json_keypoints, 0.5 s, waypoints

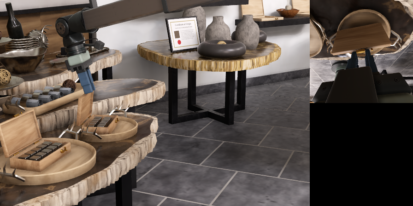R 595 -856 154, -24 13 -96, -46 -89 0, 22. Camera 926 743 517, -32 -91 -25, -94 34 -1
{"arm": {"points": [624.0, -872.4, 269.2, 604.3, -837.8, 154.1, 584.8, -875.0, 153.9]}}

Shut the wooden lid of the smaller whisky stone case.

{"arm": {"points": [535.2, -825.1, 225.9, 533.8, -801.3, 106.6, 515.2, -836.7, 106.4]}}
